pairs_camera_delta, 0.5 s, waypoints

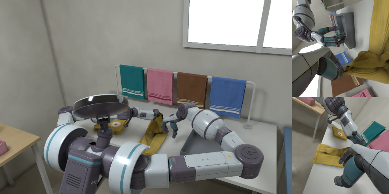R 157 241 1478, 4 89 45, -68 -31 67, 50, tips 22 23 153, 30 93 154, 6 93 154. L 59 110 1591, 45 -15 88, -89 -17 42, 0, tips 21 -55 153, 30 -67 155, 6 -57 152. Base. Camera 1816, -4 -90 -44

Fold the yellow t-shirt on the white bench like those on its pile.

R: position x=+0 y=+0 z=+0 rotation rx=-0.1 ry=+0.1 rz=-0.2 grip=-1 thumb thumb_x=+0 thumb_y=+0 thumb_z=+0 index index_x=+0 index_y=+0 index_z=+0 middle middle_x=+0 middle_y=+0 middle_z=+0 | L: position x=+1 y=-1 z=+3 thumb thumb_x=+4 thumb_y=-25 thumb_z=-11 index index_x=-1 index_y=+18 index_z=-8 middle middle_x=+1 middle_y=+5 middle_z=-3 | base forward=-2 left=+0 turn_left=+0.0
